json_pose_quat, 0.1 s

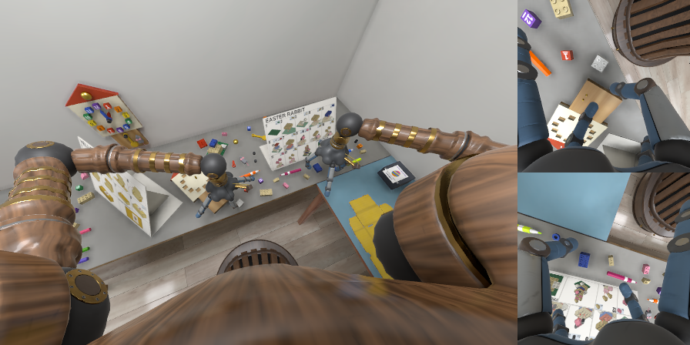R 473 -396 138, 0 0 -100, 26 97 0, 116, tips 0 -74 179, 146 0 158, 0 61 179, -146 0 158. L 415 78 103, 1 0 -100, -89 -46 -1, 39, tips 0 29 179, 146 0 158, 0 -30 179, -144 0 159. Base. Camera 101 -14 857, 48 -9 -87, -18 -98 0
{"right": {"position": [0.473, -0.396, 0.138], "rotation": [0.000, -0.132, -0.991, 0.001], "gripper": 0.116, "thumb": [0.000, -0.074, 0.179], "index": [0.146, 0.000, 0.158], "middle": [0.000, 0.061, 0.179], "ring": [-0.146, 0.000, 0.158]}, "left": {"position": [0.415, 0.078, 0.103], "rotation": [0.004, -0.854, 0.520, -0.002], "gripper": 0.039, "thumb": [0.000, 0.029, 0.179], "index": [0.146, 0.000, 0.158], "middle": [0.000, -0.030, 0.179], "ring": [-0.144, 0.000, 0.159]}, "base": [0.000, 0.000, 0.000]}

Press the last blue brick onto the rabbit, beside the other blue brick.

{"right": {"position": [0.482, -0.401, 0.133], "rotation": [0.001, -0.205, -0.979, 0.000], "gripper": 0.096, "thumb": [0.000, -0.064, 0.179], "middle": [0.000, 0.049, 0.179]}, "left": {"rotation": [0.003, -0.854, 0.520, -0.001], "ring": [-0.147, 0.000, 0.157]}}
